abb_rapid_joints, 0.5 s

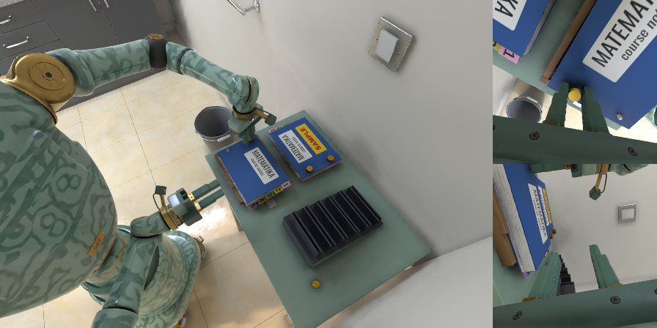R joints 61 -2 -114 90 -29 -74 -144, 401 207 129, 70 71 2, -8 5 100, 40. L joints 40 66 -43 96 101 -102 -155, 433 437 68, 0 0 -100, -49 -87 0, 19. Torso joints 343. Base. Camera 602 -63 750, -19 50 -85, 97 23 -8
T_ROB_R: MoveAbsJ [60.6,-1.8,-113.8,90.0,-28.9,-74.0,-143.7], vmax, fine, tool0;
T_ROB_R: g_MoveTo 40.3;
T_ROB_L: MoveAbsJ [39.6,66.2,-43.3,96.5,101.0,-102.3,-154.9], vmax, fine, tool0;
T_ROB_L: g_MoveTo 19.0;
Set_torso [343.3];
Set_base [0.0,0.0,0.0];

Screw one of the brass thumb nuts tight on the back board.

T_ROB_L: MoveAbsJ [39.6,66.0,-43.2,96.5,101.1,-102.8,-160.3], vmax, fine, tool0;
T_ROB_L: g_MoveTo 29.0;
Set_base [0.1,0.0,0.0];
